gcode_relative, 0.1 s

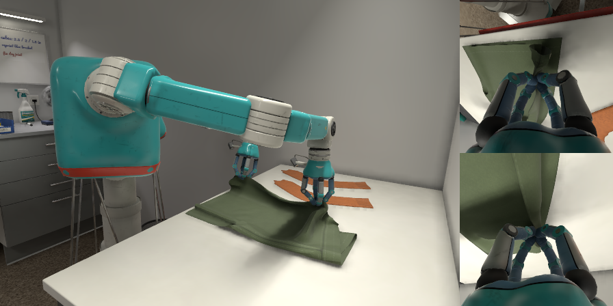R 561 -255 866, 0 -7 -100, 93 -37 3, 2, tips 0 -9 120, 5 0 118, 0 6 118, -8 0 119. L 420 15 870, -26 -17 -95, 16 96 -22, 5, tips 0 10 120, 5 0 117, 0 -8 119, -8 0 119. Base. Camera 105 -941 1177, 26 94 -21, 96 -26 2

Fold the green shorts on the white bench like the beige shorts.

T1 G91 G1 X-2.2 Y-2.0 Z12.1 A-1.7 B-0.1 C0.0 S0.0
T2 G91 G1 X-4.3 Y-3.9 Z14.6 A-1.0 B1.5 C-0.1 S0.0
